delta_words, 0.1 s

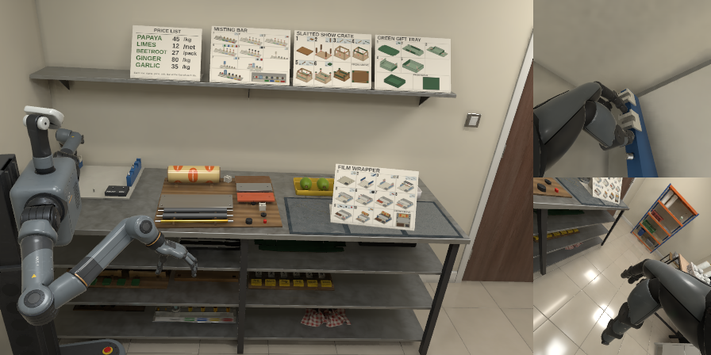R -263 945 1190, 0 100 0, 98 0 22, 96, tips 17 -13 122, 29 106 123, 6 107 125, -18 107 121. L -1066 1039 2265, -2 100 2, 31 2 -95, 22, tips 17 -20 123, 26 -73 125, 6 -43 71, -13 -40 64. Base. Camera 1131, 2 43 90, 100 -6 0

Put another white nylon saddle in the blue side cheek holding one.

R right 0t500500500r500500500 L down 1 open 2t500502500i500501500m500500503r500500503 B500500500
